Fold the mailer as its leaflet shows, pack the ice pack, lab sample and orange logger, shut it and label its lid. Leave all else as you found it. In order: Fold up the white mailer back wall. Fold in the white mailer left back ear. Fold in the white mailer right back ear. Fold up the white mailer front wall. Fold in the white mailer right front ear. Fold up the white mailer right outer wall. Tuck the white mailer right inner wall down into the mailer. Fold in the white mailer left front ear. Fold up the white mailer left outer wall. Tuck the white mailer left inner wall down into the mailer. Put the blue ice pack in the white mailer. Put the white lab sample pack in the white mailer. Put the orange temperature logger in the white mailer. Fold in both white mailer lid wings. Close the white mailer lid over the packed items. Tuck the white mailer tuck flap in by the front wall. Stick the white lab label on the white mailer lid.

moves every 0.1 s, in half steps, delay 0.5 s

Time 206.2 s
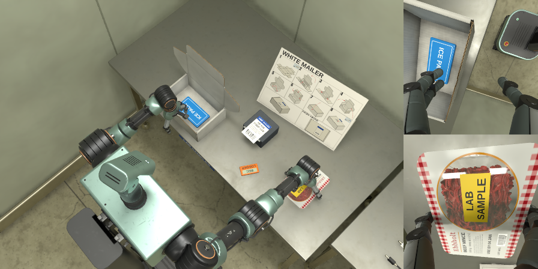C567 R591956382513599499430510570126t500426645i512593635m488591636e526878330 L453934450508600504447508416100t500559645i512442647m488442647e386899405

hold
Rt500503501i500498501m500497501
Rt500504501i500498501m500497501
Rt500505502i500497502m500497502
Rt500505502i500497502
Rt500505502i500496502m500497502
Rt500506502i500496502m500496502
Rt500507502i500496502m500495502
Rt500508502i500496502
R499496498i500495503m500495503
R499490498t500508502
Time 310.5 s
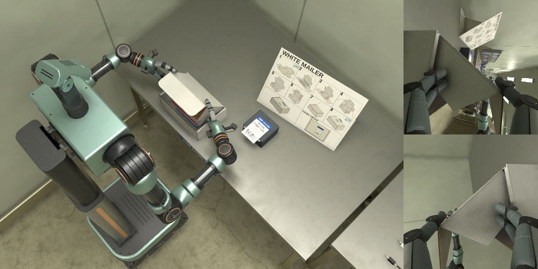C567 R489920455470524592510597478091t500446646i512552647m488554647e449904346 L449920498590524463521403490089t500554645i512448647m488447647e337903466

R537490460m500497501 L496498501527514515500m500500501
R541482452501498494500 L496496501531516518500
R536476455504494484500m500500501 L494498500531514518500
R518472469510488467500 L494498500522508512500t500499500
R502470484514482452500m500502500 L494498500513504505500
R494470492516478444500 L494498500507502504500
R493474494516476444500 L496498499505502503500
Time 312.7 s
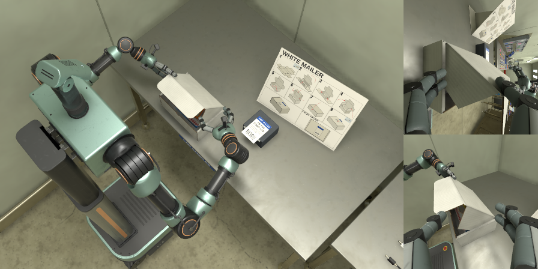C567 R494902440464542584592503538090t500446646i512552647m488553647e466892330 L447921500579550465533416456090t500555645i512448647m488447647e340903470

R443504562 L496502499502502499500
R452512550 L497502497502502499500
R465522534 L495502497503502497500
R479536517500500498500 L495502495
R490546506503500497500 L497502495502502499500
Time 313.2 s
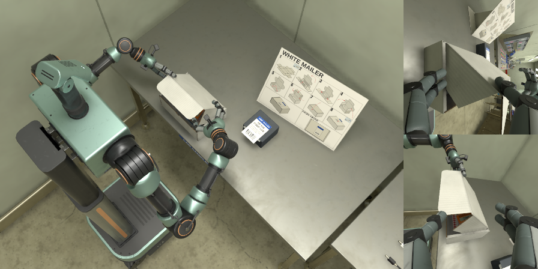C567 R484899444467546583582470549090t500446646i512552647m488553647e460897334 L447921499579550465532417453089t500554645i512448647m488447647e339903470

R498550500 L497502495503502497500
R502548500500500502500t500499500 L495504495503502497500t500499500
R507548504491500510500 L495506495505502497500
R510546509484500516500 L495506495505502497500t500501500
R514544512484500516500 L495506495503502497500t500502500
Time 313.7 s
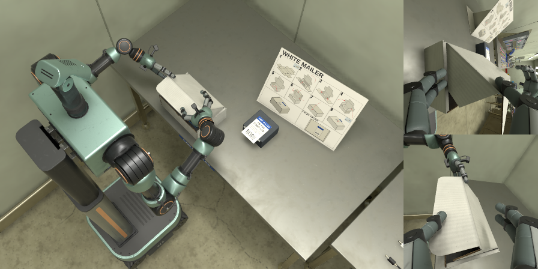C567 R474905456467546583582470549090t500446646i512552647m488553647e441906354 L446922499580549465530418452089t500554645i512448647m488447647e338903469

R515542514487500511500 L497502497500502498500
R515538514495500503500t500501500 L498498500
R514536512503500497500 L495492505
R505530503509500490500t500503500 L483484518
R499522498510502486500t500505500 L469476532
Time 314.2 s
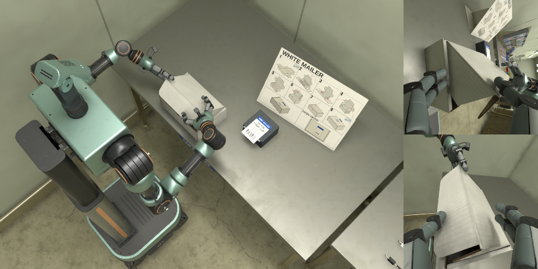C567 R475918458464548580583478550090t500445646i512552647m488553647e440906357 L445924498580548465527419448088t500552645i512448647m488447647e337903468

R492516492509502490500t500506500 L461478540
R488512489506500493500m500499500 L459482539
R487510486t500505500 L464484536
R487504486500500502500m500495500 L472486530
R489500487491502512500m500492501 L484490515
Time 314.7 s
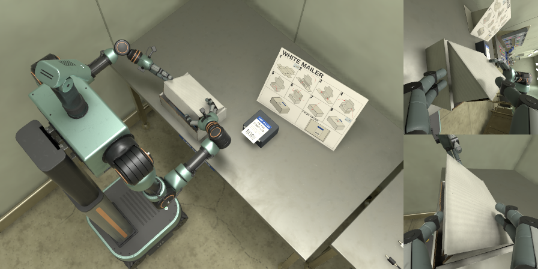C567 R478928460462549579584482552094t500442645i512552647m488553647e442906360 L443923500580548465526419448089t500554645i512448647m488447647e334902470

R493496488481502520500t500504501m500488502
R492500490481500518500m500485502 L499498498
R491506487486500515500m500483502
Rm500481502
Rm500478502
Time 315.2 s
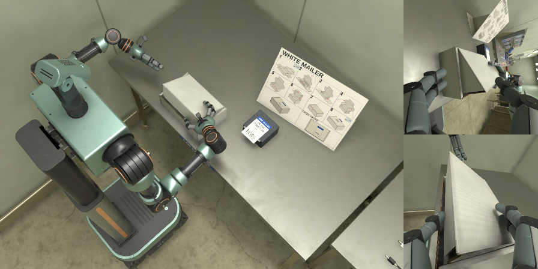C567 R475931459465547581583475551094t500446645i512552647m488561645e438907357 L433918510580548465525419448089t500554645i512448647m488447647e323894482

Rm500476502
Rt500501501m500474502
R494510490497500505500m500472502
R498504493506500493500t500501500m500470501
R500496500515502483500m500470501
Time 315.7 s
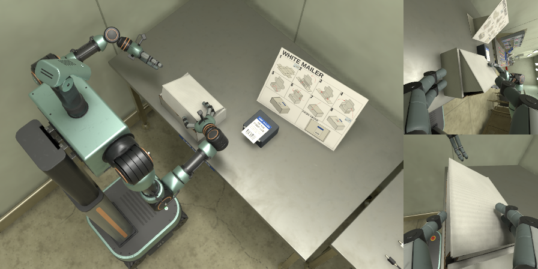C567 R474930458460551576585489552093t500448646i512552647m488564645e440906359 L433918511581548465525419448089t500554645i512448647m488447647e323893483

R507496506514502485500m500472500
R512502509508500494500
R510508509500500502500t500506501m500486500
R505512505492502508500t500508501m500492500
R500512500489502512500t500509501m500497501
R498512500489502512500t500511501m500501501 L500498498
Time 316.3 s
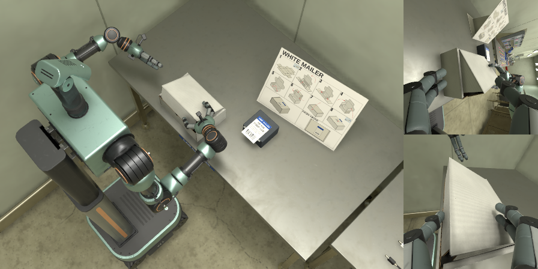C567 R475929458464549579583479551091t500443645i512552647m488550646e438907357 L433918511580548465525419448089t500554645i512448647m488447647e323893483

R497512497491500510500m500504501
R495510495492500508500t500511501m500505501
Rt500510500m500505500
Rt500510500m500505500
Rm500505500
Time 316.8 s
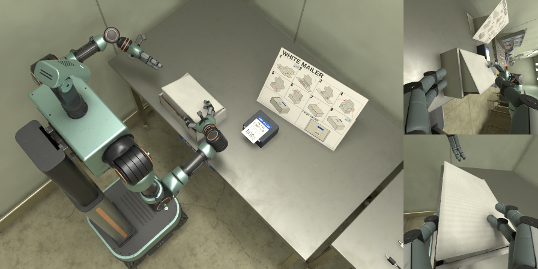C567 R476930459463549579584480551087t500441645i512552647m488538646e440906359 L432918511580548465525419448089t500554645i512448647m488447647e323893483

Rm500504500
Rm500503500
R500504498497502503500
R496502493494502507500t500505500m500502500
R490502489488502514500
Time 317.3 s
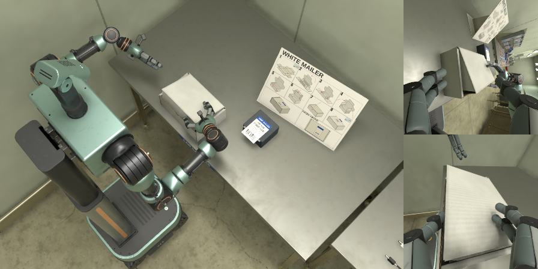C567 R475931458461550577584485552087t500447645i512552647m488548647e440906359 L432917511581548465525419448089t500554645i512448647m488447647e323893483

R492508490477502525500t500503501
R498516493469500533500t500501501
R501522496467500535500t500500501m500498501
R501522496469500533500t500496500
R498518493480500522500t500495500m500498501
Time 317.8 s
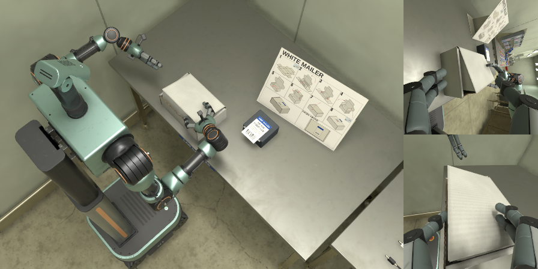C567 R474931458460551576585489552086t500450645i512552647m488555647e440906359 L433918511581548465525419448089t500554645i512448647m488447647e323893483

R494520490
R494504490m500498501
R494484490t500499499m500497501
R496464493
R497452495m500498500
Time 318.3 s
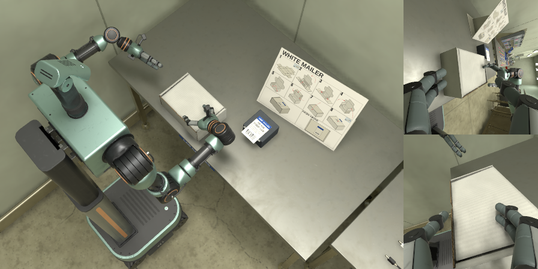C567 R474933458447554565584521551087t500449646i512552647m488554646e446905366 L433917511581548465525419448089t500554645i512448647m488447647e323893483

R497466495m500500499
R499484498
Rm500501500
hold
hold
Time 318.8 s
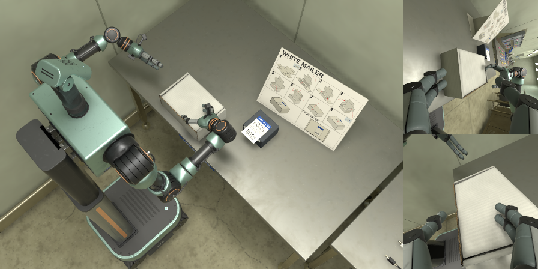C567 R474928457445555563583526550089t500446645i512552647m488552647e447905366 L433918511580548465526419448089t500554645i512448647m488447647e323893483

hold
R499498498
hold
hold
R501500496
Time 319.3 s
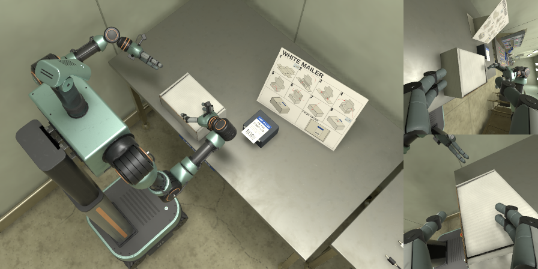C567 R473925457445555563583527550089t500446645i512552647m488553647e448905367 L433918511580548465526419448089t500554645i512448647m488447647e323893483

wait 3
R544498482500500475500t500509500i500493500m500492500
R587496466500498451500t500512500i500489500m500488500
R607498461500498440500t500511500i500489500m500488500
R607502461502498441500i500489500m500488500
R601502459502498441500t500504500i500488500m500488500
R602504455501498438500t500504500i500488500m500488500
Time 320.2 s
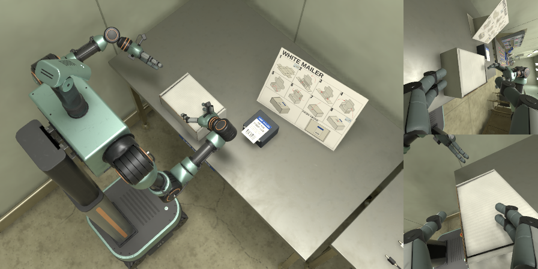C567 R474925457445555563583527550089t500446645i512552647m488553647e448905366 L433918511580548465525419448089t500554645i512448647m488447647e323893483

R600504455500498440500t500511500i500488500m500488500
R602504455502498441500t500512500i500488500m500489500
R597504458502498443500t500512500i500494500m500495500
R588506462501498447500t500505500i500498499
R556502475500498467500t500506498i500493498m500493498
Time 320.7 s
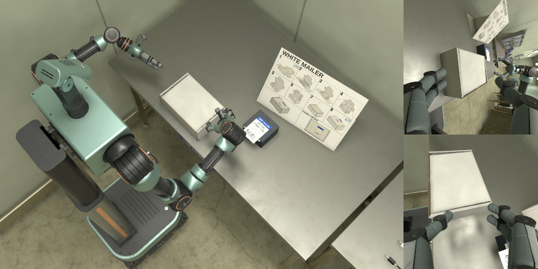C567 R501926447478575562584482551061t500459645i512537647m488536647e459902356 L433918511580548465525419448089t500554645i512448647m488447647e323893483

R522500487500500485500t500503500i500497500m500497500
R505498497t500505499i500496499m500496499
Rt500513497i500492498m500491498
Rt500501500i500499500m500499500
Rt500498502i500503501m500503501
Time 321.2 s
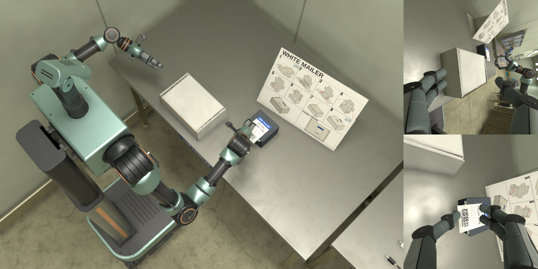C567 R529927435518576563562442553033t500473645i512524647m488524647e464898342 L433918511580548465526419448089t500554645i512448647m488447647e323893483

R498504500
R494526499t500498501
R492548498
R490558498m500501500
R492556498
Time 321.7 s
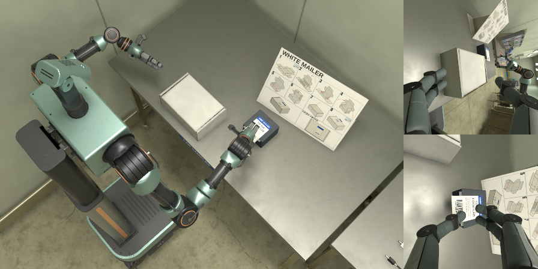C567 R532928434523575562558438553016t500483643i512516645m488515645e464897341 L433918511580548465525419448089t500554645i512448647m488447647e323893483

R497544497500498500500
R500528500
R505518503
R510510509
R513504514
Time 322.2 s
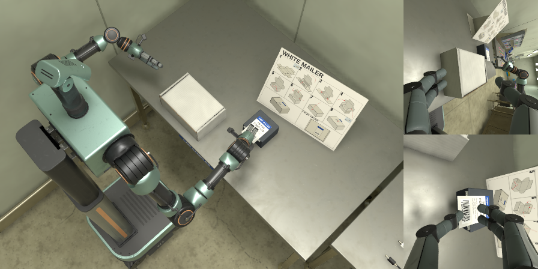C567 R531937434522575562558438553025t500478645i512520646m488520646e461899342 L433918511580548465526419448089t500554645i512448647m488447647e323893483

R513500514
R508498508
R502498500
hold
hold
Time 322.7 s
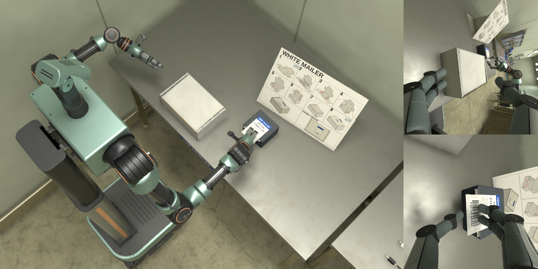C567 R532945435522575563558438554025t500478645i512520646m488521646e459900345 L433918511580548465526419448089t500554645i512448647m488447647e323893483

R500496498500502500500t500504500i500497500m500496500
R502494499t500505500i500496500
R500492498t500505500i500496500m500495500
R497492495t500505500i500496500m500495500
Rt500505500i500496500m500495500
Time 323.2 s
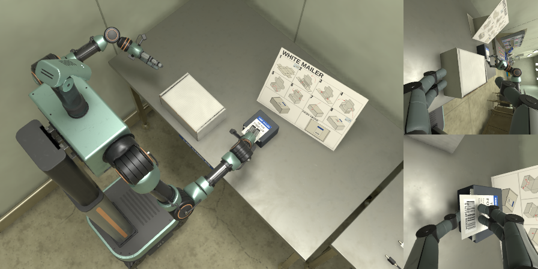C567 R534945437522575563558438554025t500478645i512520646m488521646e461901348 L433918511580548465525419448089t500554645i512448647m488447647e323893483

R497494497t500505500i500496500m500495500
R497494497t500505500i500496500m500495500
R497496497t500505500i500496500m500495500
R495500497t500505500i500496500m500495500
R495502495t500505500i500495500m500500499
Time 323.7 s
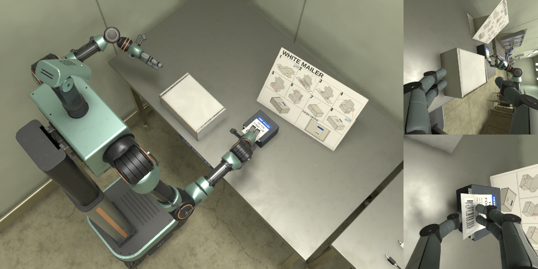C567 R534944437522575562558438553015t500484645i512516646m488516646e461900348 L433918511580548465526419448089t500554645i512448647m488447647e323893483

Rt500499500i500495500m500500499
Ri500495500
Rt500504498i500499499m500495499
Rt500510496i500498498m500493498
R498496500t500514494i500495497m500491497
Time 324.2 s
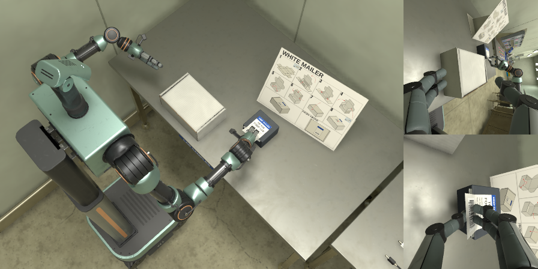C567 R533943436522575562558438553003t500491646i512510646m488510647e461900347 L433918511580548465526419448089t500554645i512448647m488447647e323893483

R502488500i500492497m500490496
R507478506t500510496m500489496
R509472506i500491496
R510470509i500490496m500492497
R514468512t500508496i500490495m500493497
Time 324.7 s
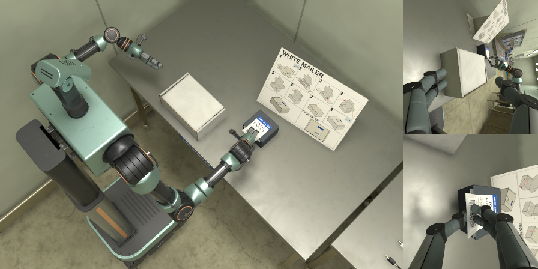C567 R533943436522575563558438553000t500492645i512508647m488512647e460900347 L433918511580548465525419448089t500554645i512448647m488447647e323893483

R517466515m500494497
R522462520
R523458522i500491496
R522442520
R516426516
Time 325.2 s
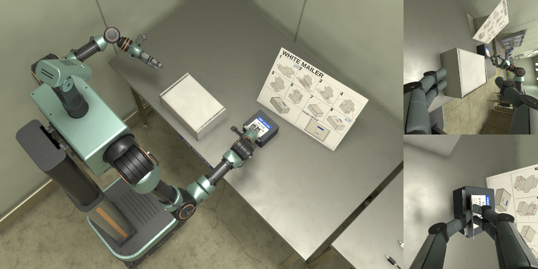C567 R535938438522575562558438553000t500495645i512509647m488508646e463900348 L433918511580548465525419448089t500554645i512448647m488447647e323893483

R514418512
R509422506
R505446503
R502476500
R500492500
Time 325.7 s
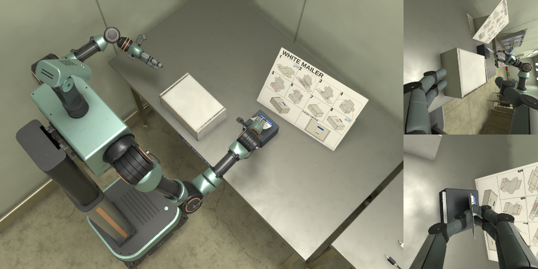C567 R541927443522575562558438553000t500496645i512508646m488509646e469897354 L433918511580548465526419448089t500554645i512448647m488447647e323893483

hold
hold
L479520460520512501500
L458540421539524501500
L450548403546528499500
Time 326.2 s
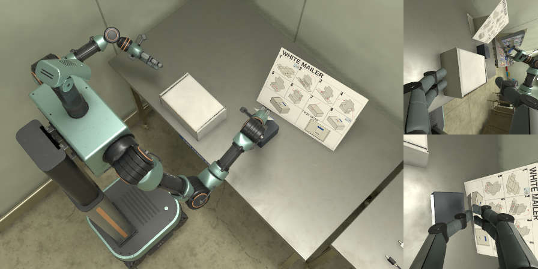C567 R543912445522575562558438553000t500496644i512508646m488509646e475894357 L433918511580548465525419448089t500554645i512448647m488447647e322893483

L453546406544528499500
L454550404543528500500
L455552406543528500500
L454550410543528502500
L450546409542528504500
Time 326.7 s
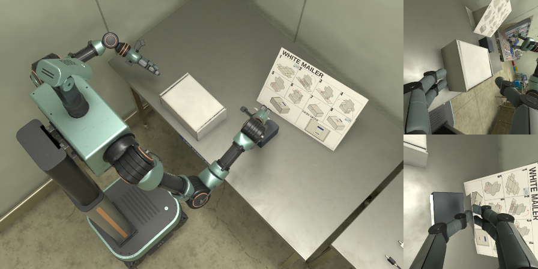C567 R544912446522575562558438553000t500496644i512508646m488509646e475894358 L428923503577553465521427435089t500554645i512448647m488447647e317893478

L449546409541528508500
L447546408541526510500
Rt500507497i500490495 L443546407543522511500
L445542416538518512500
L464526448524512510500
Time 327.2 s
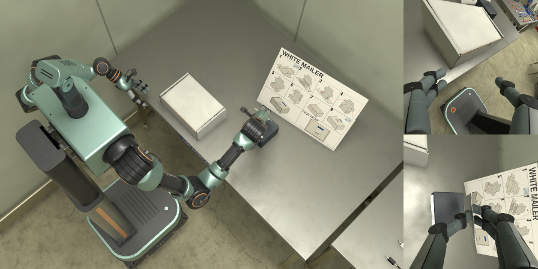C567 R543912445522575562558438553000t500496644i512508646m488509646e475894358 L416937478569567471500460408089t500554645i512448647m488447647e307893454

hold
hold
L499500504
hold
B500501501
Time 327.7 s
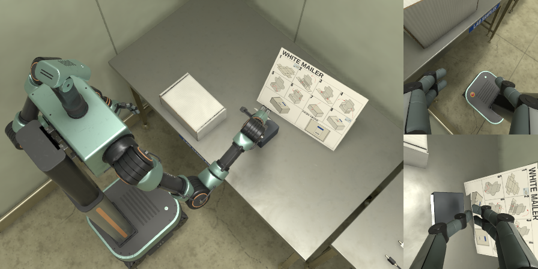C567 R543912445522575562558438553000t500496645i512508646m488509646e475894358 L401950454558580486481496402089t500554645i512448647m488447647e309884410

B498508508
B495522522
B492537537
B489548547
B487555554
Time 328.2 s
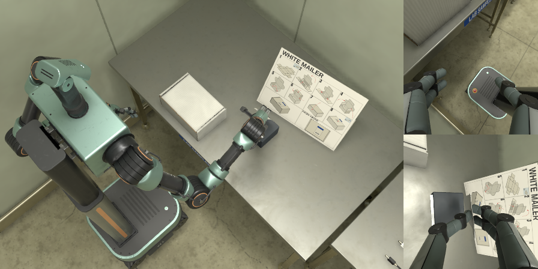C567 R543912446522575562558438553000t500496645i512508646m488509646e475894358 L399951452556582487478499402089t500554645i512448647m488447647e312882406

B487555554
B488548549
B491538540
L508498494502500500500 B494525527
L507498496
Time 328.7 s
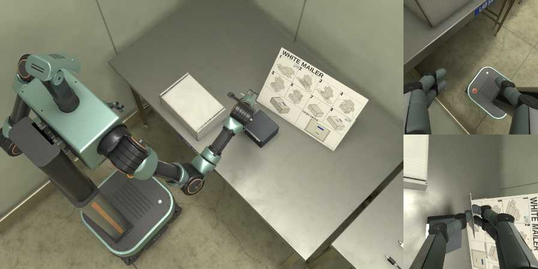C567 R526912469516575565553438559000t500496645i512508646m488509646e466894376 L382951461556582493488499401089t500554645i512448647m488447647e298882408

hold
hold
hold
hold
hold
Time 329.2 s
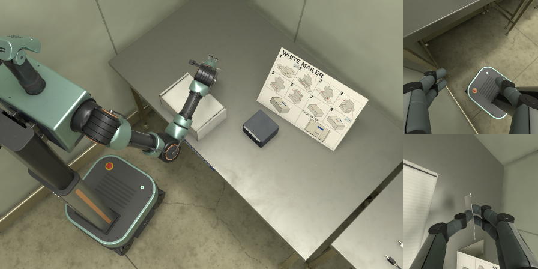C567 R489911506506575566542438567000t500496645i512508646m488509646e447894403 L348951474558582502505499400089t500554645i512448647m488447647e276882407

hold
hold
hold
hold
R484496455500514500500
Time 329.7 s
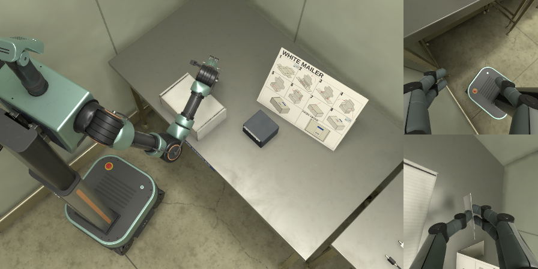C567 R491912505505575566542438567000t500496645i512508646m488509646e448894403 L350951474557582503505500400089t500554645i512448647m488447647e277882406

R466494413501526502500
R454492394506530501500
R453490398506528500500
R453494406506526500500
R456496419506522500500
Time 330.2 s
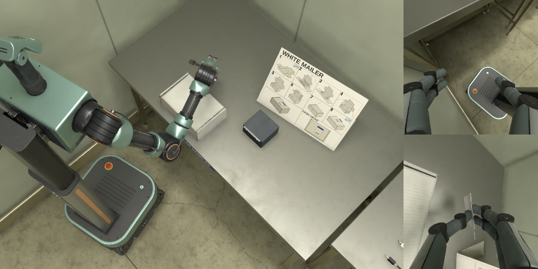C567 R490912506505575566542438567000t500496645i512508646m488509646e447894403 L349951474557582502505500400089t500554645i512448647m488447647e276882406

R469498449504514501500
R485500478
R497500495500502500500
Rt500506497i500489495
hold
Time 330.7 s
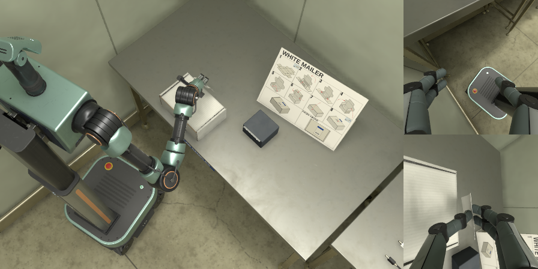C567 R480910480522572566557436551000t500496645i512508646m488509646e447889368 L349951474558582503505500400089t500554645i512448647m488447647e276882406

hold
hold
hold
R498498501
hold
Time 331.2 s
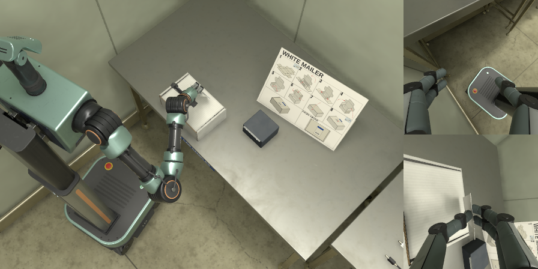C567 R476910473526571565560435546000t500495645i512507646m488509646e450882357 L349951474557582503505500400089t500554645i512448647m488447647e276882406

R498498501
hold
hold
R498516501498502500500
R498534501
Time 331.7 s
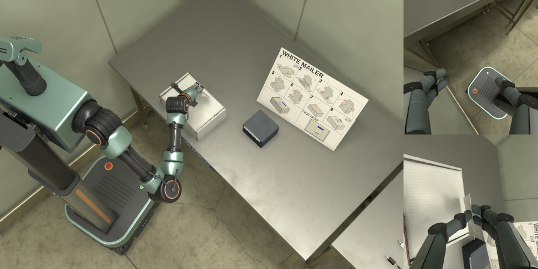C567 R476910473526571565560435546000t500495645i512507646m488509646e450882358 L349951474557582503505500400089t500554645i512448647m488447647e276882406

R496536501500502498500
R493530496
R490522491
R486516488503500497500
R483518485505500495500
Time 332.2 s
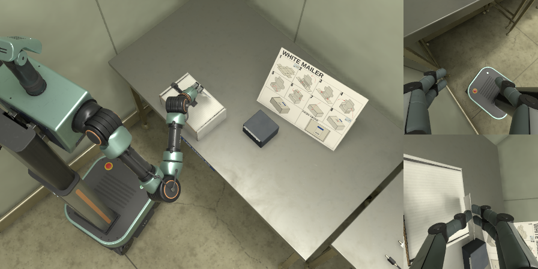C567 R476912473527571565561435546000t500495645i512507646m488509646e447885359 L349951474557582503505500400089t500554645i512448647m488447647e276882406

R480522483505500495500
R478526480503500495500
R480528483503500495500
R484530488505500495500
R488530491505500495500
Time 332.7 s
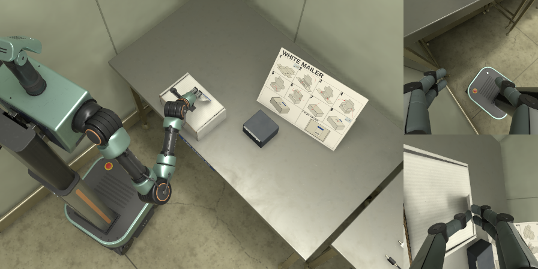C567 R474919472529570565560434545000t500495645i512507646m488509646e439889357 L349951474557582503505500400089t500554645i512448647m488447647e276882406

R490530491505500495500
R491528494503500495500
R495516497
hold
hold
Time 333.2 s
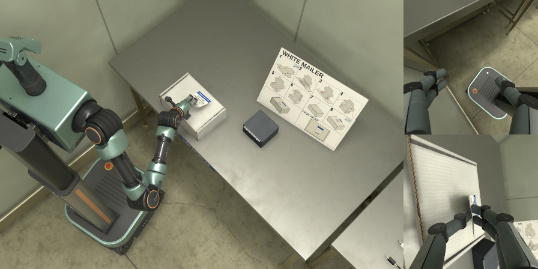C567 R469927468532566568557429542000t500495645i512507646m488509646e429890352 L349951474557582503505500400089t500554645i512448647m488447647e276882406

hold
hold
R505498505486498515500t500505498i500493496m500494498
R508498508472498530500t500502499i500497499m500498499
R510498511467496533500t500499500i500501500m500501500
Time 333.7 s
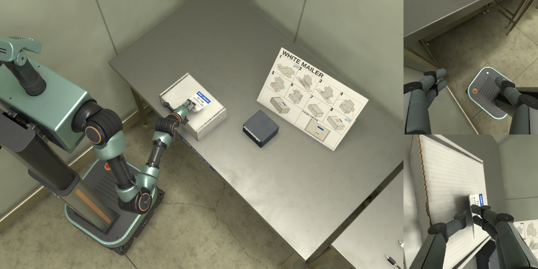C567 R468932466534563570554426540000t500495645i512507646m488509646e422892351 L349951474558582503505500400089t500554645i512448647m488447647e276882406

R510502511467496535500t500498500i500502500m500502500
R510502511467496535500t500496500i500503500m500504500
R510502509467496535500t500495500i500505500m500505500
R510504509467496535500t500484500i500513500m500512500
R508508510467496535500t500477500i500520501m500519500
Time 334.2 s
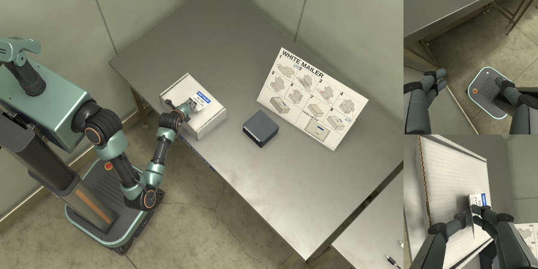C567 R468932467526573563561437547000t500495645i512507646m488509646e429892355 L349951474558582503505500400089t500554645i512448647m488447647e276882406

R508510510467496535500t500469499i500524501m500524500
R506510510469496532500t500468497m500516500
R499504504481498518500t500475497i500511500m500509500
R491504496492500506500m500507501
R490504489498500501500t500501501m500505501
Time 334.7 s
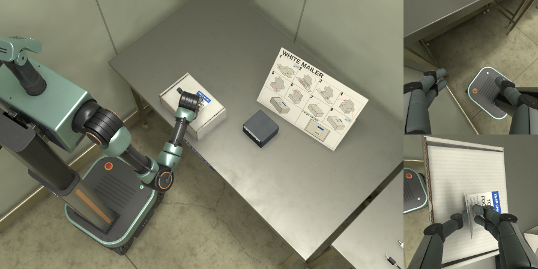C567 R471934469496592538574477563011t500487645i512513646m488516646e442895375 L349951474557582503505500400089t500554645i512448647m488447647e276882406

R490506489t500512503m500504501
R492506492t500513503
R492506492m500499501
R492506492
R492506492t500502500m500496501
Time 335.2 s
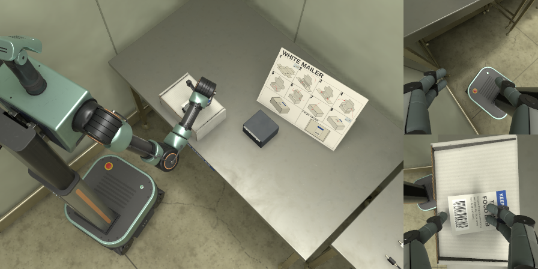C567 R472935470475595518574506567073t500447642i512537647m488537646e445896393 L349951474557582502505500400089t500554645i512448647m488447647e276882406

R492506492m500494501
R492506492m500492500
R490506491m500490500
R488504489m500488500
R484494484m500487500
